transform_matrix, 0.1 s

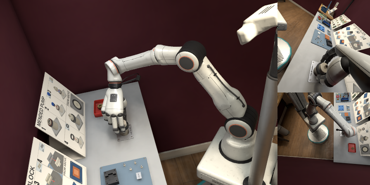R 591 166 62, 0 0 -100, -42 91 0, 55, tips 22 28 177, 34 103 178, 9 104 178, -14 57 94, -30 55 85. Base. Camera -155 887 1069, 50 -60 -62, -82 -55 -14
matrix: -0.909 -0.416 -0.001 0.591 -0.416 0.909 -0.004 0.166 0.002 -0.004 -1.000 0.062; gripper: 0.055; thumb: 0.022 0.028 0.177; index: 0.034 0.103 0.178; middle: 0.009 0.104 0.178; ring: -0.014 0.057 0.094; little: -0.030 0.055 0.085
base: 0.000 0.000 0.000

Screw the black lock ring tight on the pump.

matrix: -0.923 -0.384 -0.002 0.591 -0.384 0.923 -0.005 0.166 0.003 -0.004 -1.000 0.061; gripper: 0.039; thumb: 0.022 0.033 0.176; index: 0.034 0.101 0.178; middle: 0.009 0.101 0.178; ring: -0.014 0.057 0.093
